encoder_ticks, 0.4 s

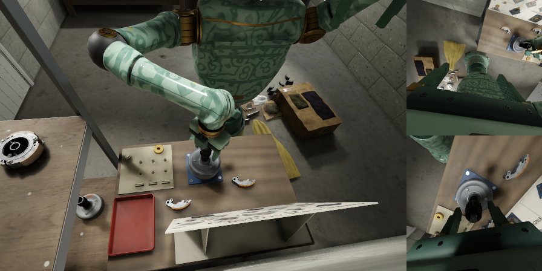R joints 119 43 -109 108 -108 97 -99, 477 -201 979, -1 -1 -100, 76 66 -1, 60. L joints 161 28 -103 86 -92 140 -173, 374 139 1322, 3 -1 -100, 0 -100 1, 110. Torso joints 280. Base. Camera 781 -286 1527, -55 12 -83, 14 99 6
3399,2540,808,3277,815,3157,921,60,3878,2365,876,3024,997,3644,81,110,280,0,0,2048

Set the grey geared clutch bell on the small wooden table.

3399,2540,808,3278,815,3157,917,25,3878,2365,876,3025,997,3644,81,110,280,0,0,2048
